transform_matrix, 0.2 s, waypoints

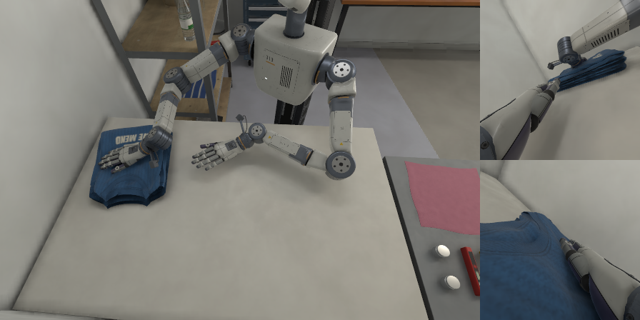R 758 -317 797, 26 -24 -94, 68 -65 35, 31, tips 55 104 74, 27 145 95, 4 155 101, -17 146 96, -40 123 85. L 530 -59 805, 41 -40 -82, -78 30 -54, 29, tips 55 -104 75, 27 -142 99, 5 -153 102, -18 -144 97, -40 -122 85. Base. Camera 891 364 1641, -43 -33 -84, -58 81 -2
right matrix: 0.691 0.675 0.258 0.758 0.723 -0.647 -0.242 -0.317 0.003 0.353 -0.935 0.797; gripper: 0.031; thumb: 0.055 0.104 0.074; index: 0.027 0.145 0.095; middle: 0.004 0.155 0.101; ring: -0.017 0.146 0.096; little: -0.040 0.123 0.085
left matrix: -0.465 -0.783 0.412 0.530 -0.865 0.304 -0.399 -0.059 0.187 -0.542 -0.819 0.805; gripper: 0.029; thumb: 0.055 -0.104 0.075; index: 0.027 -0.142 0.099; middle: 0.005 -0.153 0.102; ring: -0.018 -0.144 0.097; little: -0.040 -0.122 0.085
base: 0.000 0.000 0.000

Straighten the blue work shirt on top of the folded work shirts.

right matrix: 0.691 0.679 0.247 0.757 0.723 -0.651 -0.232 -0.316 0.003 0.339 -0.941 0.790; gripper: 0.029; index: 0.027 0.143 0.097; middle: 0.004 0.153 0.103; ring: -0.017 0.143 0.099; little: -0.040 0.123 0.084
left matrix: -0.465 -0.784 0.411 0.531 -0.865 0.304 -0.399 -0.060 0.188 -0.541 -0.820 0.805; index: 0.027 -0.144 0.095; middle: 0.005 -0.153 0.103
